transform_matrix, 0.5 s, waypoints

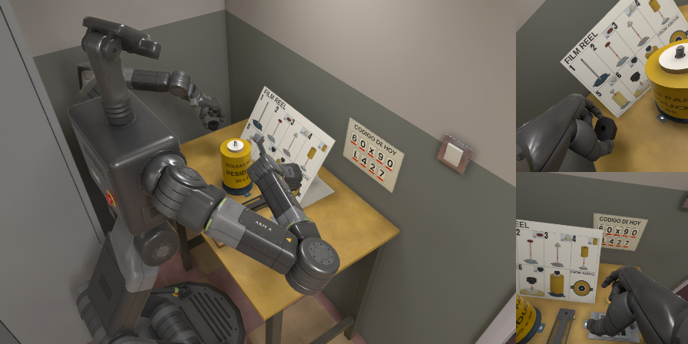R 392 -132 212, 14 47 -87, 95 -31 -1, 44, tips 15 6 125, 15 87 126, 7 43 74, -10 40 66, -21 39 59. L 410 304 172, 0 0 -100, -97 22 0, 24, tips 15 -20 124, 16 -73 125, 6 -45 63, -10 -42 56, -22 -41 51. Base. Camera -234 -826 1097, 45 59 -67, 79 -61 0
right matrix: 0.273 0.951 0.143 0.392 0.826 -0.308 0.471 -0.132 0.492 -0.011 -0.870 0.212; gripper: 0.044; thumb: 0.015 0.006 0.125; index: 0.015 0.087 0.126; middle: 0.007 0.043 0.074; ring: -0.010 0.040 0.066; little: -0.021 0.039 0.059
left matrix: -0.225 -0.974 0.002 0.410 -0.974 0.225 0.000 0.304 0.000 -0.002 -1.000 0.172; gripper: 0.024; thumb: 0.015 -0.020 0.124; index: 0.016 -0.073 0.125; middle: 0.006 -0.045 0.063; ring: -0.010 -0.042 0.056; little: -0.022 -0.041 0.051
base: 0.000 0.000 0.000

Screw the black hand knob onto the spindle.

right matrix: 0.273 0.951 0.143 0.392 0.826 -0.308 0.473 -0.132 0.494 -0.011 -0.870 0.212; thumb: 0.015 0.007 0.125; ring: -0.010 0.040 0.065
left matrix: -0.607 -0.795 0.002 0.401 -0.795 0.607 0.000 0.172 -0.002 -0.002 -1.000 0.238; gripper: 0.009; thumb: 0.016 -0.037 0.121; index: 0.017 -0.056 0.121; ring: -0.011 -0.042 0.056; little: -0.021 -0.041 0.052
